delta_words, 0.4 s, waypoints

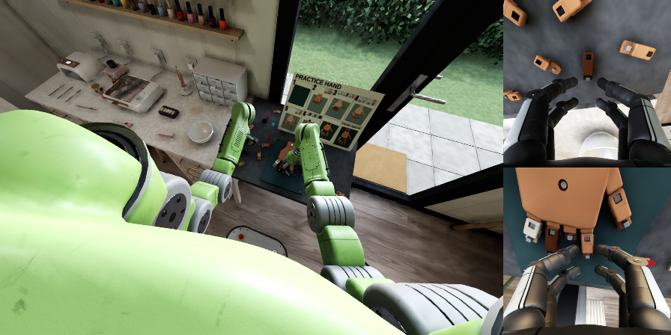R 198 756 352, -4 99 -15, 99 2 -15, 23, tips 19 -19 146, 18 20 146, -18 19 146, -18 -19 146. L -63 745 502, -12 99 8, -56 0 -83, 27, tips 19 22 146, 18 -21 146, -18 -22 146, -18 21 146. Base. Camera 794, 0 90 44, 100 0 0

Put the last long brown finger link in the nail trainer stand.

R right 5 up 16 near 2 tipaway 0 close 1t500500500i500500500m500500500r500501500 L down 11 near 1 close 1t500499500i500501500m500501500r500499500 B500500500
